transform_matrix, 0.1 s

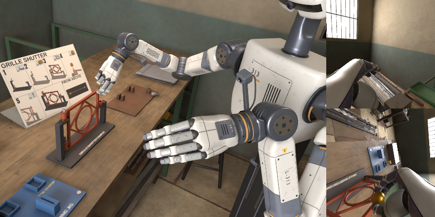R 474 -484 254, 43 -30 -85, 44 90 -9, 20, tips 15 27 124, 24 63 125, 6 63 125, -10 43 56, -22 42 51. L 552 127 471, 57 -58 -58, -82 -38 -42, 96, tips 15 12 123, 21 -106 124, 4 -106 125, -13 -107 122, -28 -104 102. Camera 818 504 811, -48 -72 -51, -87 48 14
right matrix: -0.791 0.435 0.430 0.474 0.331 0.896 -0.297 -0.484 -0.514 -0.092 -0.853 0.254; gripper: 0.020; thumb: 0.015 0.027 0.124; index: 0.024 0.063 0.125; middle: 0.006 0.063 0.125; ring: -0.010 0.043 0.056; little: -0.022 0.042 0.051
left matrix: -0.024 -0.822 0.569 0.552 -0.721 -0.380 -0.579 0.127 0.693 -0.424 -0.583 0.471; gripper: 0.096; thumb: 0.015 0.012 0.123; index: 0.021 -0.106 0.124; middle: 0.004 -0.106 0.125; ring: -0.013 -0.107 0.122; little: -0.028 -0.104 0.102

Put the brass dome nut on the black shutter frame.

right matrix: -0.860 0.338 0.381 0.516 0.272 0.937 -0.218 -0.461 -0.431 -0.084 -0.898 0.264; gripper: 0.006; thumb: 0.016 0.040 0.121; index: 0.023 0.056 0.123; middle: 0.006 0.058 0.123; little: -0.021 0.042 0.051
left matrix: -0.026 -0.822 0.568 0.552 -0.720 -0.379 -0.581 0.127 0.694 -0.424 -0.582 0.471
